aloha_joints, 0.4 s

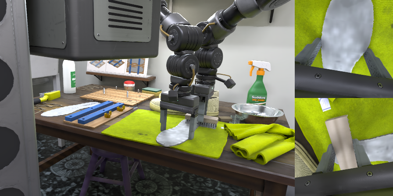R joints 91 6 -121 84 -59 4 65, 531 -83 36, 0 1 -100, -97 -26 0, 36. L joints 91 -17 -124 91 -56 1 -157, 393 -67 16, 0 1 -100, -9 100 1, 88. Torso joints 430. Base. Camera -210 -432 291, 75 61 -24, 64 -77 4
[1.586, -0.301, -2.167, 1.591, -0.975, 0.010, -2.733, 0.80, 1.595, 0.098, -2.115, 1.471, -1.030, 0.075, 1.128, 0.33, 0.430, 0.000, 0.000, 0.000]

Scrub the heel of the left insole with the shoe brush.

[1.584, -0.302, -2.168, 1.589, -0.972, 0.005, -2.734, 0.71, 1.571, -0.006, -2.079, 1.414, -1.066, 0.075, 1.178, 0.00, 0.430, 0.000, 0.000, 0.000]
